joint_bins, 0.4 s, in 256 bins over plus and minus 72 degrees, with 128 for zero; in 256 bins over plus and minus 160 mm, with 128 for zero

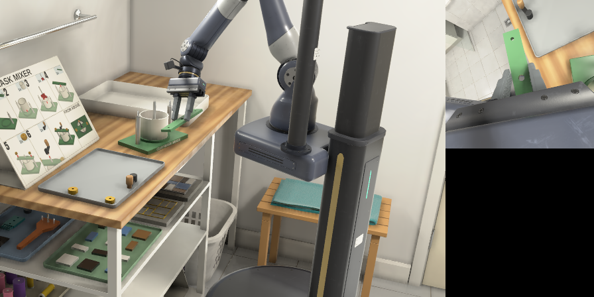R joints -26 32 114 -127 -52 -114, 288 268 149, -31 54 -78, 95 23 -22, 34. Torso joints 538. Base. Camera -926 1540 769, 59 -72 -38, -76 -65 7

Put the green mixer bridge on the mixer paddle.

147 126 122 129 127 116 51 128 128 128 128
